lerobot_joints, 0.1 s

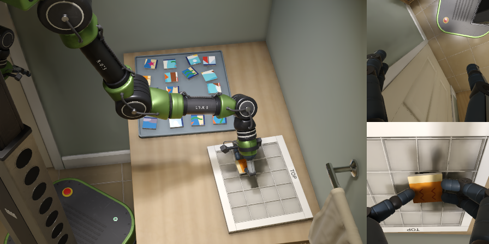R joints 51 13 66 -41 -77 -88, 315 -620 856, 1 0 -100, 70 72 1, 38, tips 0 -28 129, 12 27 131, -12 27 131. L joints 4 -44 123 0 -108 -1, 156 225 915, 21 1 -98, -98 -5 -21, 126, tips 0 75 145, 12 -74 147, -12 -74 147. Torso joints 801. Base. Camera -559 -908 2253, 53 31 -79, 51 -86 0
{"right_j1.pos": 51.0, "right_j2.pos": 12.9, "right_j3.pos": 65.6, "right_j4.pos": -40.5, "right_j5.pos": -76.6, "right_j6.pos": -87.5, "right_grip.pos": 30, "right_thumb_x.pos": 0.0, "right_thumb_y.pos": -27.9, "right_thumb_z.pos": 129.3, "right_index_x.pos": 11.5, "right_index_y.pos": 26.9, "right_index_z.pos": 130.6, "right_middle_x.pos": -11.5, "right_middle_y.pos": 26.9, "right_middle_z.pos": 130.6, "left_j1.pos": 3.5, "left_j2.pos": -43.7, "left_j3.pos": 123.4, "left_j4.pos": -0.3, "left_j5.pos": -107.6, "left_j6.pos": -0.5, "left_grip.pos": 100, "left_thumb_x.pos": 0.0, "left_thumb_y.pos": 75.2, "left_thumb_z.pos": 145.4, "left_index_x.pos": 11.5, "left_index_y.pos": -74.1, "left_index_z.pos": 146.5, "left_middle_x.pos": -11.5, "left_middle_y.pos": -74.1, "left_middle_z.pos": 146.5, "t1.pos": 800.9, "forward.pos": 0.0, "left.pos": 0.0, "turn_left.pos": 0.0}

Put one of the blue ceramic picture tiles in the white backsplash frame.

{"right_j1.pos": 56.0, "right_j2.pos": 17.3, "right_j3.pos": 57.2, "right_j4.pos": -41.2, "right_j5.pos": -73.4, "right_j6.pos": -85.4, "right_grip.pos": 18, "right_thumb_x.pos": 0.0, "right_thumb_y.pos": -21.0, "right_thumb_z.pos": 126.9, "right_index_x.pos": 11.5, "right_index_y.pos": 21.6, "right_index_z.pos": 129.0, "right_middle_x.pos": -11.5, "right_middle_y.pos": 21.6, "right_middle_z.pos": 129.0, "left_j1.pos": 3.6, "left_j2.pos": -43.7, "left_j3.pos": 123.4, "left_j4.pos": -0.4, "left_j5.pos": -107.6, "left_j6.pos": -0.6, "left_grip.pos": 100, "left_thumb_x.pos": 0.0, "left_thumb_y.pos": 75.2, "left_thumb_z.pos": 145.4, "left_index_x.pos": 11.5, "left_index_y.pos": -74.1, "left_index_z.pos": 146.5, "left_middle_x.pos": -11.5, "left_middle_y.pos": -74.1, "left_middle_z.pos": 146.5, "t1.pos": 800.9, "forward.pos": 0.0, "left.pos": 0.0, "turn_left.pos": 0.0}
